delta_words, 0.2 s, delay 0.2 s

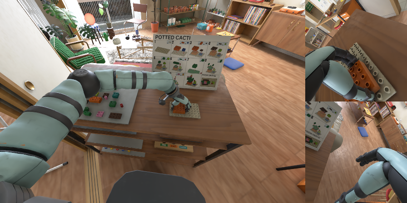R 410 121 251, -4 100 -7, 53 9 85, 81, tips 13 -10 103, 18 89 104, 3 90 105. L 135 469 321, 0 100 -1, -99 0 13, 57, tips 13 -2 105, 20 -72 105, 6 -72 105. Base. Head 7 43. Camera 494, -2 78 63, 100 2 0

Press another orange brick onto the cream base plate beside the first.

R left 1 up 1 near 1 tipaway 0t500500500 L left 1 down 1 near 1 tipaway 0 open 1t500501500i500499500m500499500 B500500500 E500500
